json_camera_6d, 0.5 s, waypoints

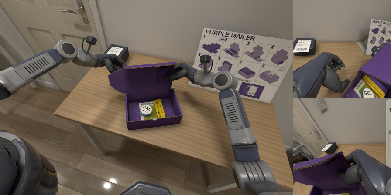R 89 -96 638, -87 26 42, 8 -77 63, 2, tips 15 38 123, 21 55 125, 5 56 124, -12 57 121, -27 59 109. L -105 -110 644, 66 64 39, -27 69 -67, 39, tips 17 -20 124, 21 -74 126, 4 -74 125, -12 -75 122, -28 -77 109. Base. Head 12 52. Camera 1386, 0 -62 -79
{"right": {"position": [0.089, -0.096, 0.638], "rotation": [-0.487, -0.584, -0.649, 0.076, -0.769, 0.635], "gripper": 0.002, "thumb": [0.015, 0.038, 0.123], "index": [0.021, 0.055, 0.125], "middle": [0.005, 0.056, 0.124], "ring": [-0.012, 0.057, 0.121], "little": [-0.027, 0.059, 0.109]}, "left": {"position": [-0.105, -0.110, 0.644], "rotation": [0.698, -0.340, -0.630, -0.271, 0.689, -0.672], "gripper": 0.039, "thumb": [0.017, -0.020, 0.124], "index": [0.021, -0.074, 0.126], "middle": [0.004, -0.074, 0.125], "ring": [-0.012, -0.075, 0.122], "little": [-0.028, -0.077, 0.109]}, "base": [0.000, 0.000, 0.000], "head": [0.210, 0.906]}

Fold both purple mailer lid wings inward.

{"right": {"position": [0.090, -0.091, 0.646], "rotation": [-0.496, -0.596, -0.631, 0.089, -0.759, 0.645], "gripper": 0.000, "thumb": [0.016, 0.064, 0.112], "index": [0.020, 0.040, 0.118], "middle": [0.005, 0.048, 0.120], "ring": [-0.012, 0.053, 0.120], "little": [-0.027, 0.055, 0.108]}, "left": {"position": [-0.135, -0.099, 0.643], "rotation": [0.739, -0.319, -0.593, -0.260, 0.678, -0.688], "gripper": 0.043, "thumb": [0.015, -0.016, 0.125], "index": [0.021, -0.074, 0.126], "middle": [0.004, -0.074, 0.125], "ring": [-0.012, -0.075, 0.122], "little": [-0.027, -0.076, 0.109]}, "base": [0.000, 0.000, 0.000], "head": [0.209, 0.906]}
